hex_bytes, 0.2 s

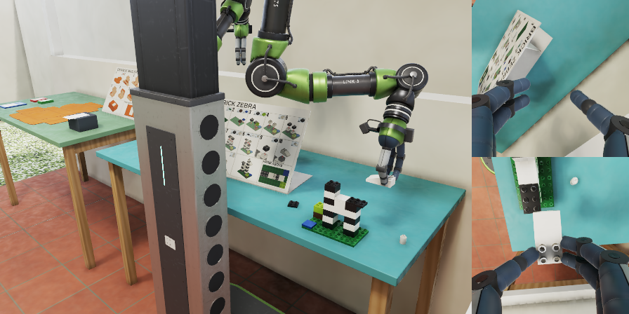R 374 390 878, 2 100 4, 65 -5 76, 25, tips 0 -22 144, 12 20 146, -12 19 146. L 20 170 1563, -1 100 0, 9 0 100, 50, tips 0 34 145, 12 -33 146, -12 -33 146. Base. Camera 581, -1 35 94, 100 2 0

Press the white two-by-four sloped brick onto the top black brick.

82A8027EC8007F37FFEB08008008008008008008008008008258208088077F68009B28008008008008008008008008007F3A6E800
